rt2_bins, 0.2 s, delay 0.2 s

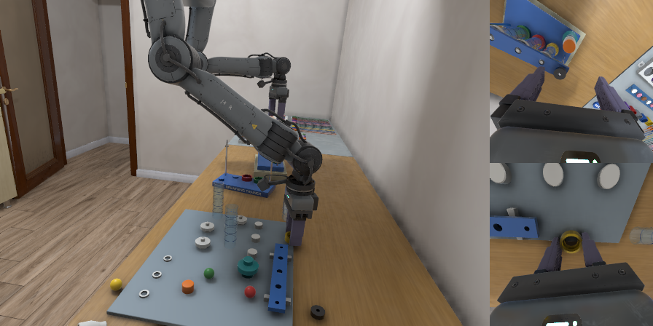R 415 -274 22, 0 0 -100, -23 97 0, 39. L 310 386 222, 0 0 -100, -42 91 0, 94. Base. Camera 375 -958 428, -13 94 -31, 99 16 6

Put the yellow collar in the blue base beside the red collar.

0 123 136 142 128 128 126 166 128 128 128 128 128 128 0 128 128 128
